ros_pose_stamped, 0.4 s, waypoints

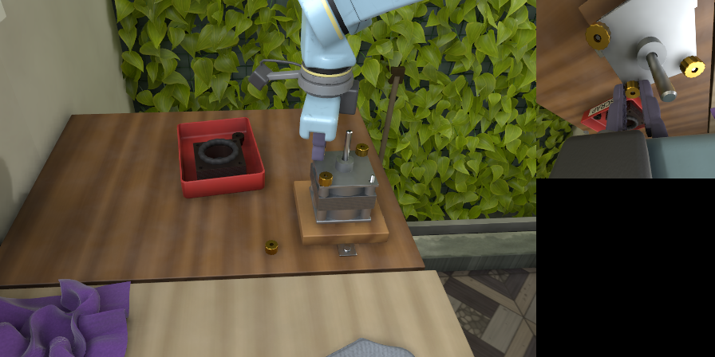R 511 -299 105, -1 1 -100, 25 97 1, 16. Camera 618 214 463, -5 -77 -63, -100 6 1
pose: {position: {x: 0.5113, y: -0.2988, z: 0.1049}, orientation: {x: -0.127, y: -0.992, z: -0.005, w: 0.003}}
gripper: {position: 0.0155}

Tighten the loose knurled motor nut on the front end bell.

pose: {position: {x: 0.5081, y: -0.2944, z: 0.1049}, orientation: {x: -0.514, y: -0.858, z: -0.005, w: 0.004}}
gripper: {position: 0.0000}
